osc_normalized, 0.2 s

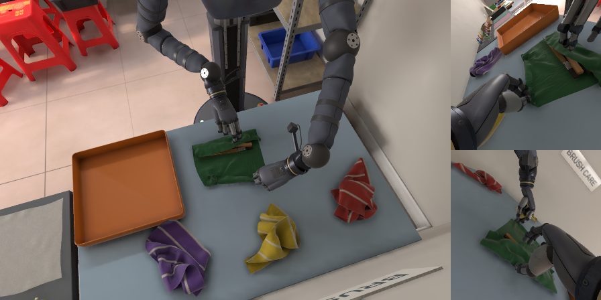R 378 -130 44, 39 0 -92, 92 9 39, 52, tips 14 13 124, 24 80 125, 6 80 125, -9 40 66, -21 39 60. L 561 -71 21, -13 0 -99, -1 100 0, 0, tips 20 -53 122, 23 -69 125, 6 -55 124, -10 -43 56, -22 -42 50. Base. Camera 829 -262 847, -44 10 -89, 28 96 -3

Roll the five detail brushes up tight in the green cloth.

[0.014, -0.026, 0.041, -0.021, 0.036, 0.062, -0.09, 0.000, 0.000, 0.000, 0.000, 0.000, 0.000, 0.000, 0.000, 0.000, 0.000, 0.000, 0.000, 0.000, 0.000, 0.000, 0.000, 0.000, 0.000, 0.000, 0.000, 0.000, 1.00, 0.000, 0.000, 0.000, 0.000, 0.000, 0.000, 0.000, 0.000, 0.000, 0.000, 0.000, 0.000, 0.000, 0.000, 0.000, 0.000, 0.000, 0.000]
